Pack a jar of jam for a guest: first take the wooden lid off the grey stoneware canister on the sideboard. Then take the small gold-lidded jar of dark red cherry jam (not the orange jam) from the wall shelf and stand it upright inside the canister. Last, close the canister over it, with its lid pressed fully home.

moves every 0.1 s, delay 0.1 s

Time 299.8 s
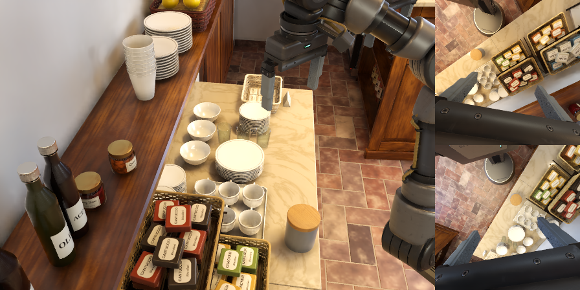C540 R602609484500600500420500440110e668594475 L538609421500600500420500440110e604587417

hold
R500507501500503500500 L499506495499500498500
R498519501500508500500e512495503 L496516487498499496500
R496536502500514500500e517492503 L491529475497498493500e488500499
R494551502500519500500 L487541465496497490500e481501499
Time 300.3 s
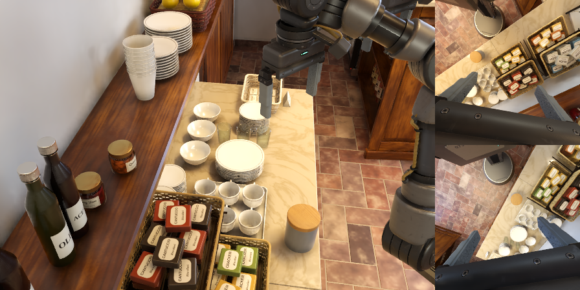C540 R602612484500600500417500444110e670593475 L538611419503600499420501440110e603587417

R493561502500524500500 L488550457495496486500e477502498
R492564502500526500500 L493553454493496484500e476502497
R492566502500527500500 L503554452492497481500
R493567503500527500500 L513553454492498479500
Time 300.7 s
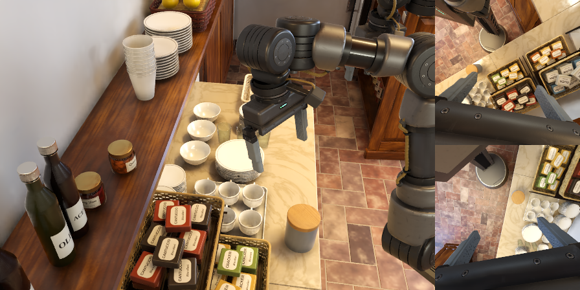C540 R599638485500600500403500476110e676591474 L534632401523597492425512435110e595588416

R494567504500526501500e490505512 L524551458491497476500
R494567505500526501500e485509523 L534549462490497471500
R494562505500524500500e481513531 L540542472491497468500
R494554505500521500500e479516533 L541533484492497468500
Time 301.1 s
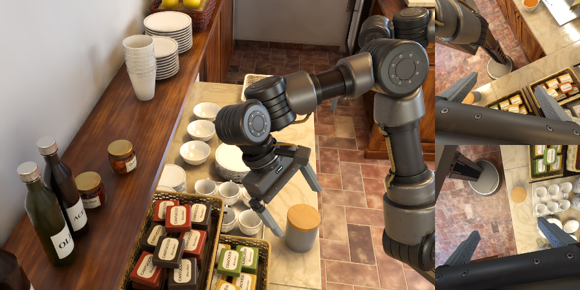C540 R597665486500600500401500512110e672592478 L545653383556581483436530430110e582593423

R494549504500519500500e480517530 L540527492492496469500
R496540502501516500500e484515522 L534519499492496473500
R497531501500513500500e487512515 L526511504494496479500
R499524499500510500500e489510511 L520507507495497483500
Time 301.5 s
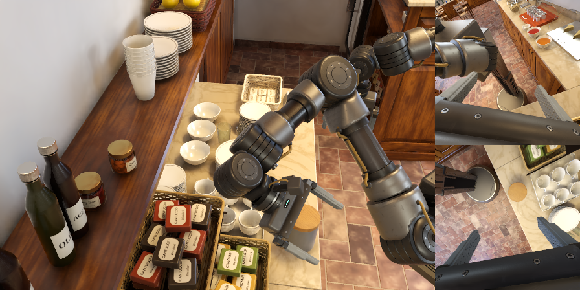C540 R594683488500600500407500537110e664599490 L559663381584551481455546423110e563617448

R499522500500509500500 L519506506496497484500
R499523500500509500500 L518507507496496483500
R497522501500508500500 L514507508496496485500
R497517501500506500500 L509506509496497489500
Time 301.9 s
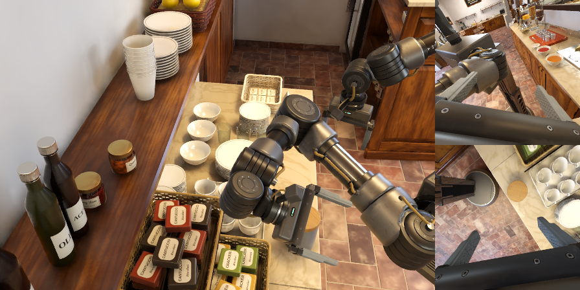C540 R594693488500600500413500549110e660603494 L567665384594530484470550419110e551653461

R498511500500505500500 L506504507497498492500
R501508499500504501500 L505502506498498494500
R502508499500503501500 L506502505498497495500
R501507500500503500500 L506502505498497495500
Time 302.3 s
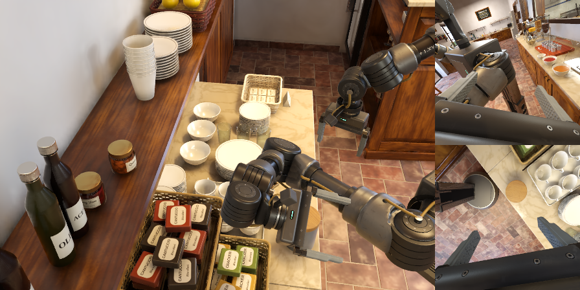C540 R593698488500600500416500554110e657606497 L569667387597519486478550416110e544685460

R499508501500503500500 L505502506498498495500
R498509501500503500500 L502502506498498494500
R498509501500503500500 L502502506498497495500
R499508500500504500500 L503503506498497495500
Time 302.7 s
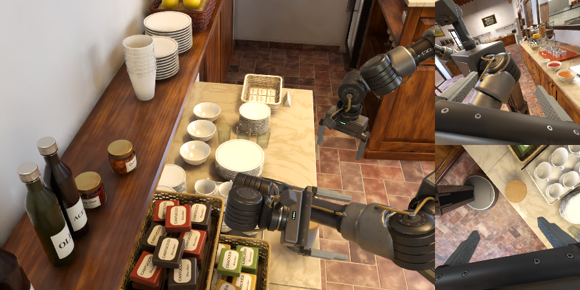C540 R593701488500600500418500558110e656607498 L570668390599511488484549414110e540710449

R500508499500504500500 L505502505499497495500
R501508499500503500500 L506501505499497495500
R500508500500503500500 L505502506498498495500
R499508499501503500500 L503504505498498495500e487496360
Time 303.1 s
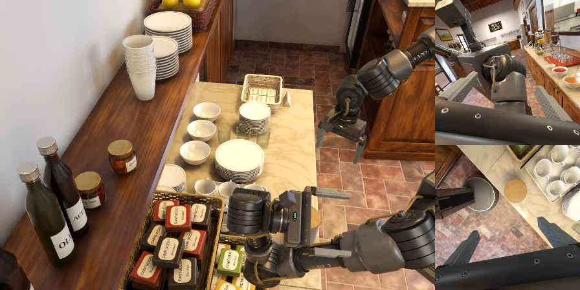C540 R592704489500600500421500561110e654609499 L572668392599506491490548413110e534734412

R499509500501504500500 L503503505498497495500e491466361
R500508501500503500500 L504502507498497495500e493434372
R501508501500503500500 L504502507498497495500e499420397
R501507501500503500500 L503503505498495496500e503424427
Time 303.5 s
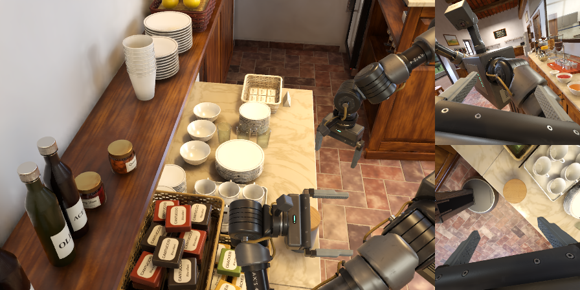C540 R591708488500600500424500565110e653611500 L573670394600496494497546411110e530723358

R500507501500503500500 L502502505498495497500
R499507502500503500500 L501503509498498498500e499435474
R499507501500503500500 L502503512498501497500e498452488
R499507501 L502503511499501497500
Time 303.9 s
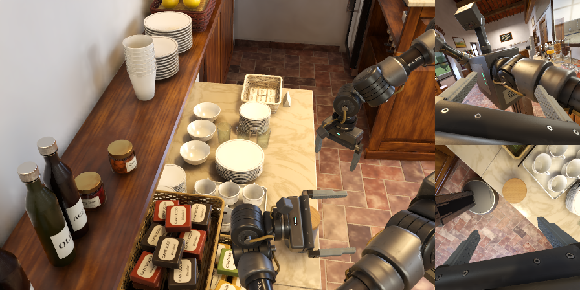C540 R592711489500600500427500569110e651613501 L574671397600492499503544410110e531695336

R499507501500502500500 L502503509499499497500
R500506501500503500500 L502504506499497497500
R500506500500503500500 L502504504498497497500
R500506499500503500500 L501503504498497497500
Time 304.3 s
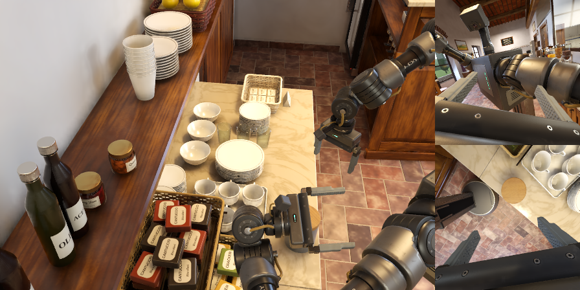C540 R591713489500600500430500571110e650615502 L575673400599487500506542410110e533691332

R500507500500503500500 L501503506498497498500
R500507501 L501503508499497497500
R499507501500502500500 L501503507499497497500
R499506501500503500500 L501503507498497497500
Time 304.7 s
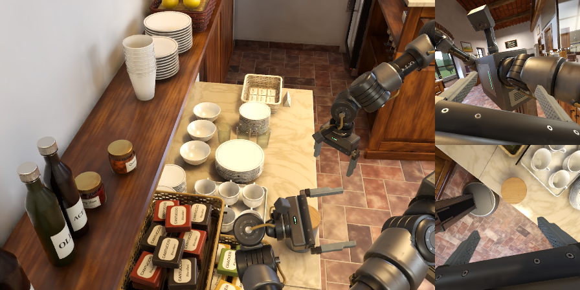C540 R591716489500600500432500573110e648616503 L575674402598483504510540409110e536693329

R500506500500503500500 L501503506498497497500
R500507500500503500500 L502503506e500496498
R500507500 L502503506499498498500e500495498
R499507501500503501500 L502503507498498497500e500496499
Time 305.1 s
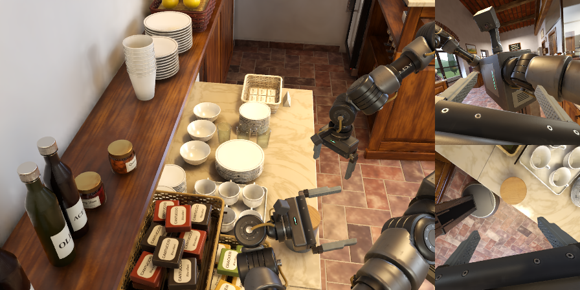C540 R591718489500600500435500576110e647618504 L576675405598480507514538409110e537692327

R500507501500503501500 L501503507498497497500e502501498
R500507500500503500500 L502504507499497497500e502502499
R498523501500509500500 L503514521496492493500e502505499
R495546502500518500500e479538517 L505530540493484489500e500507502
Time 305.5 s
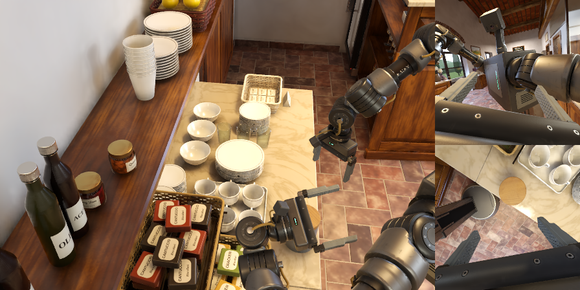C540 R590721489500600500438500578110e646620504 L576676407596476511519536409110e538692327

R493561503500523500500e475557526 L505543551491479489500e498510505
R493562504500524500500e477561524 L505549551491478492500e496509508
R493559505500522500500e481560519 L504552548491478495500e497515508
R494557502500518500500e484561515 L506557544492476497500e503527506
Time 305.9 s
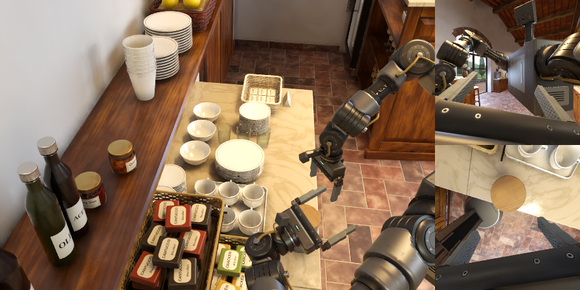C540 R588745490500600500466500594110e637639512 L578693427585464539548520415110e537694329

R496551499500512500500e487556510 L506561541492473499500
R498539498e491543505 L504565539492470500500
R498524500e496525503 L501567536491469501500
Re499514503 L500570533491466502500
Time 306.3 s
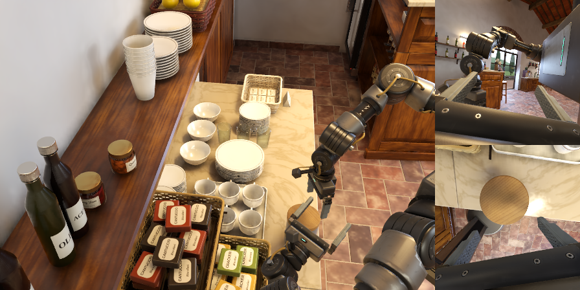C540 R586762490501600500479501598110e632660517 L580714441567467567573512433110e541710330

R500503501 L499571531489464501500
L499572527487461500500
L501571523486461499500e574555497
L505572519484461497500e585554504
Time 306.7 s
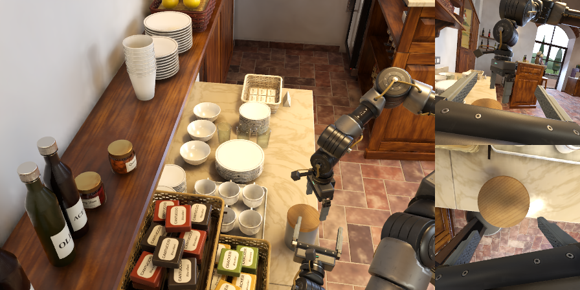C540 R586765491501600500479500598110e632664517 L579745454522480596598505479110e561733327

L507571519484467496500e585549514
L506566523488477496500
L502554525492487498500
L498540522
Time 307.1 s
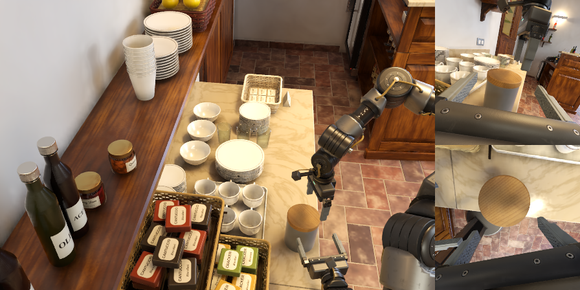C540 R586765490500600500479500598110e632664517 L582769461484497599599501516110e592752332

L496523514
L497510506
hold
hold
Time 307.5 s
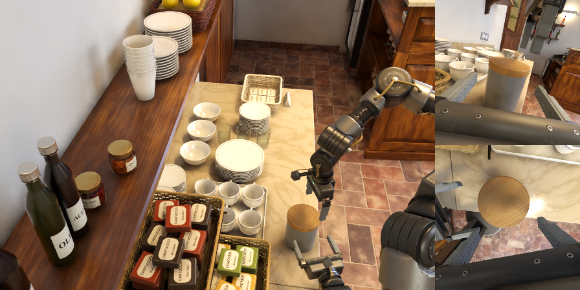C540 R585765491500600500479500598110e632664517 L581781468480500598598500520110e597758340

L501500500
hold
hold
R500506500 L498506509
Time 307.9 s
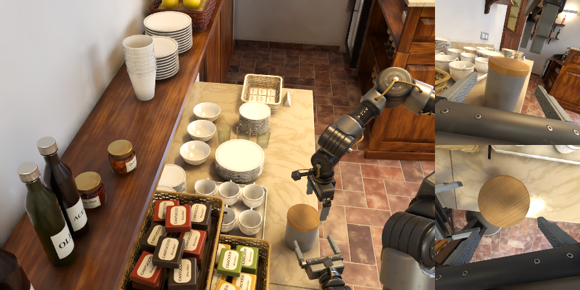C540 R586765491500600500479500598110e632664517 L581781468480500598598500520110e597758340

R500512501 L498513518
R501517501e499520503 L497518527
R501517503e500521504 L496518530
R501516502 L496514531
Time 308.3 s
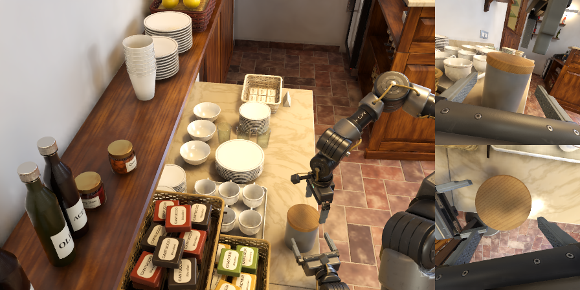C540 R586769491500600500479500598110e631668518 L580785474480500598598500520110e597762346

R500513502 L496508528
R500508499 L496503522
L496501516
L497500513
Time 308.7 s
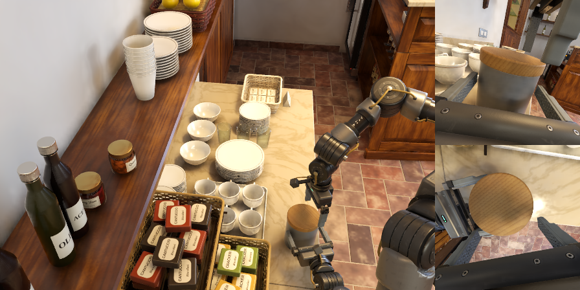C540 R586775491500600500479500598110e631673518 L578789486480500598598500520110e597767357

L498500512
L499500508
hold
hold
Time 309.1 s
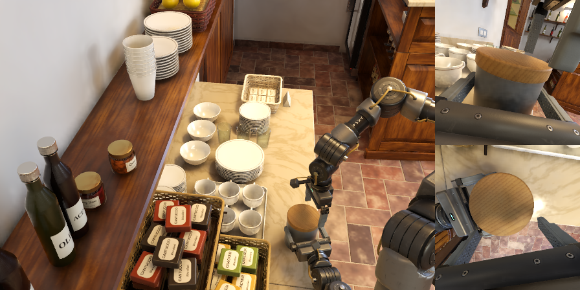C540 R586775491500600500479500598110e631673518 L577789490480500598598500520110e596768361

hold
L500500500
R500502500 L500500500500500500488
R501510500
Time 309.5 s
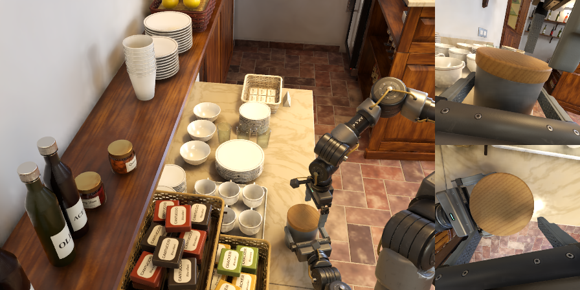C540 R586775491500600500479500598110e631673518 L577789490480500598598500520110e596768361

R501520498500501501500
R501530498e499529500
R499536498e500537498
R499536499e500538496
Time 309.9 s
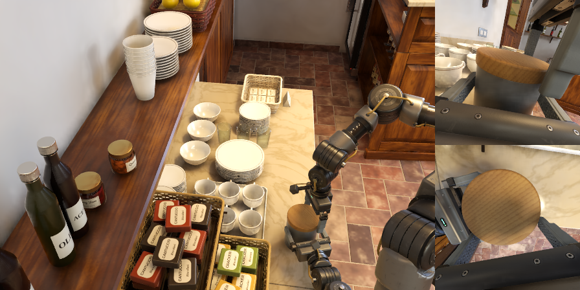C540 R586783491500600500480500598110e631679518 L577789490480500598598500520108e596768361

R498531499e501533495
R496522499e499524493
R494515499e496516491
R493509499e497510492
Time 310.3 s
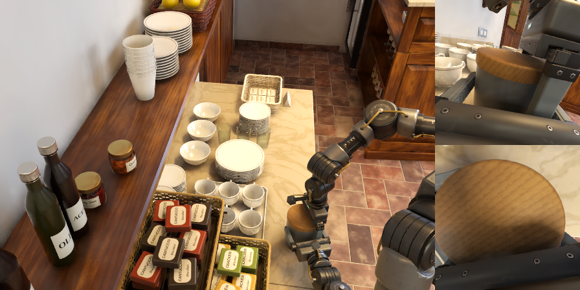C540 R585795490500600500480500598110e631692516 L577789490480500598598500520108e596768362

R494506499e498509494
R496503499e500506497
R499501499
hold
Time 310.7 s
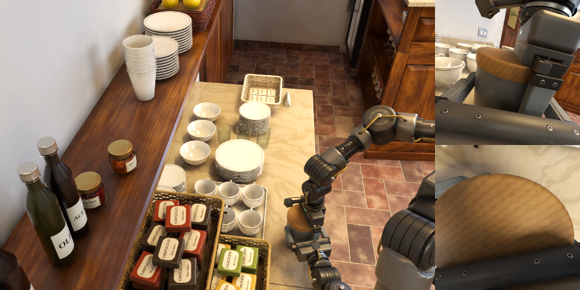C540 R583797490500600500480500598110e630696513 L577789490480500598598500520108e596768362

hold
R500501500500500500488
hold
hold
hold
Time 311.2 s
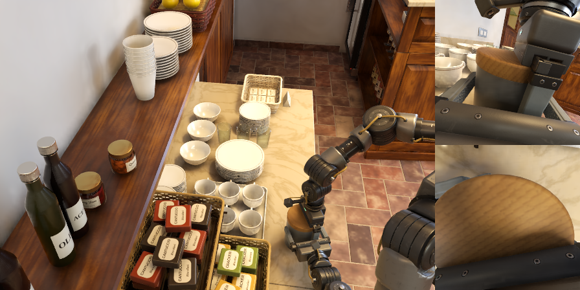C540 R583797490499600500480500598108e630696513 L577789490480500598598500520108e596768362

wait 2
R501499500
R501497500
R501494500
R501489500
R501485500
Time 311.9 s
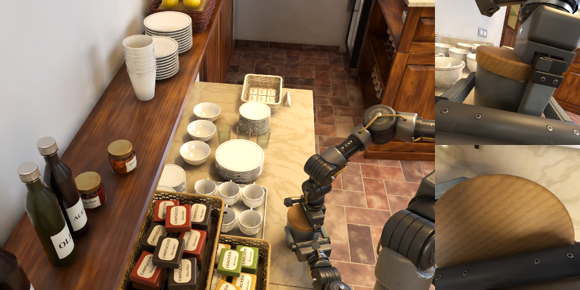C540 R583796490500600500480500598108e630695514 L577789490480500598598500520108e596768361

R501482500
R500475500
R501470500
R500468500
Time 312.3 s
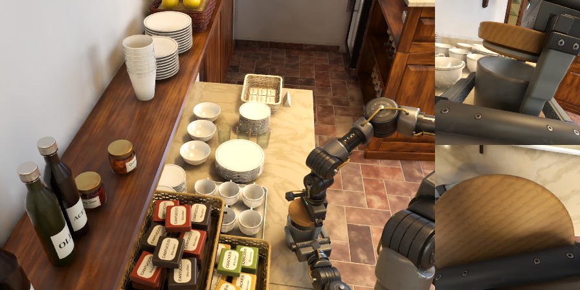C540 R583789490499600500480500598108e630690516 L577789490480500598598500520108e596768362

R500471500
R500477500
R501484500
R501491500
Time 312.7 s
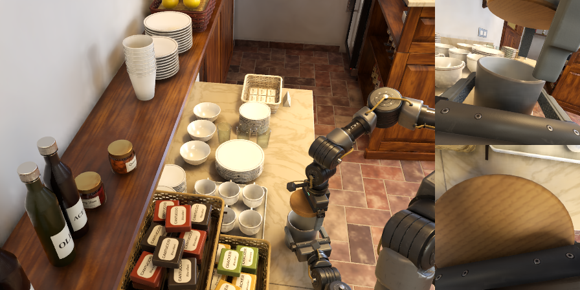C540 R583777490499600500480500598108e631682518 L577789490480500598598500520108e596768362

hold
hold
hold
R501500510 L500500500500500499510
R503499520
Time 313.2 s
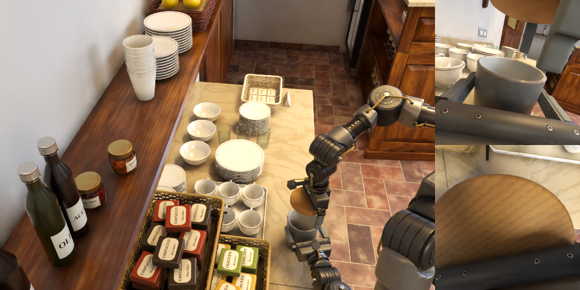C540 R583775490500600500480500598108e631681518 L577789490480500598598500520108e596768362

R505499533500500500500
R506499539 L501500501
R507498545
R507498546
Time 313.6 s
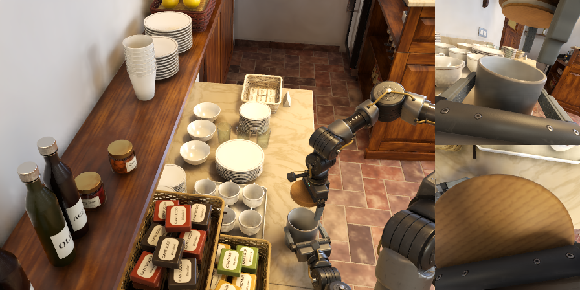C540 R584775499500600500480500598108e635680524 L577789490480500598598500520110e596768362

R507500546
R507503545 L500499498
R507509544 L502499490
R506516542 L504497481
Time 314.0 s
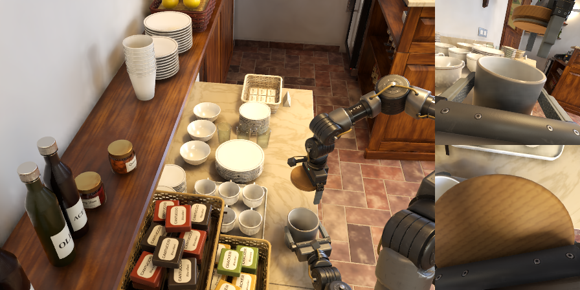C540 R587775519500600500480500598108e641679531 L577789490480500598598499520110e596768362

R506524538501500500500 L505486475
R505529533 L503471475
R505533530 L493456478
R504535529 L481447482500501501500
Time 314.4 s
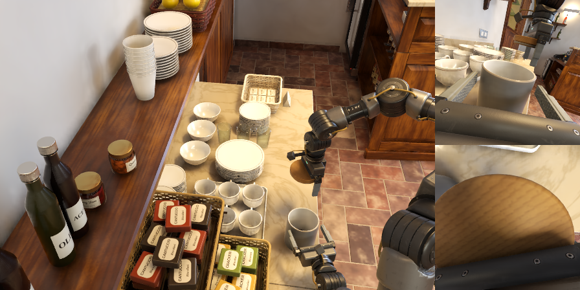C540 R589782533500600500480500598108e643685534 L579785482480500598598499520110e596765352

R503534527 L468446489500503501500
R502531524 L458449493500504500500
R502525518 L451451496500504500500
R501518512 L450451496499504500500
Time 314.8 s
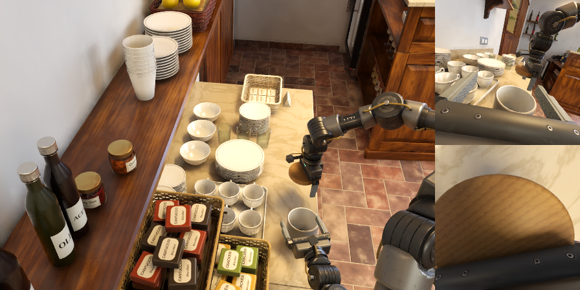C540 R591797546500600500480500598108e642696530 L568763476483501598598500517110e582757344

R501509506 L451451496499504500500
L453451495500504500500
L456450491501503500500
L458447487502503500500
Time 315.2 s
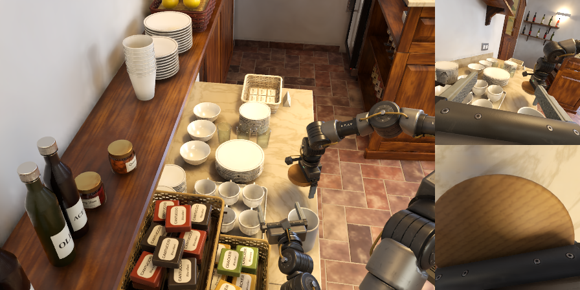C540 R591802549500600500480500598108e641701528 L548744474488502599599500512110e557742341

L463444481503502500500
L467443476503502500500
L474446474503501500500e482436476
L480448475504501501500e493447478
